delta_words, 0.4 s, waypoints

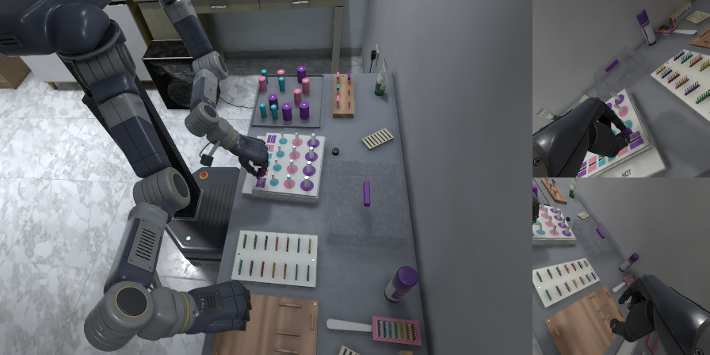R -145 634 139, 0 100 0, 95 0 31, 17, tips 15 24 124, 15 69 126, 6 44 74, -10 40 66, -21 39 60. L -119 779 550, 4 100 -1, -99 4 16, 0, tips 15 -36 124, 16 -56 126, 7 -45 63, -10 -43 55, -22 -42 50. Base. Camera 881, -10 82 56, 99 12 0

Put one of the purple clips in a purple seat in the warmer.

R right 0 close 1t500500500i500500500m500500499r500500500l500500500 L down 7 away 1t502490497i502510496m500500500r500500500l500500500 B500500500
